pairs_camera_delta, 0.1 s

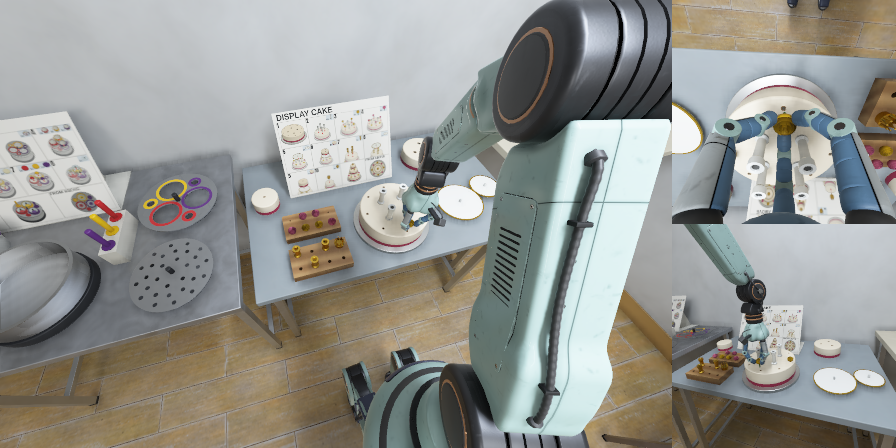R 224 -7 756, -1 57 82, -98 -17 11, 20, tips 0 -17 147, 16 9 146, -16 9 147. Base. Camera 746, 0 -57 -82

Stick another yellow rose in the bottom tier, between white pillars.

position x=+0 y=+1 z=+1 rotation rx=+0.1 ry=+0.1 rz=-0.1 grip=-15 thumb thumb_x=+0 thumb_y=+8 thumb_z=-3 index index_x=-8 index_y=-5 index_z=-4 middle middle_x=+11 middle_y=-7 middle_z=-6
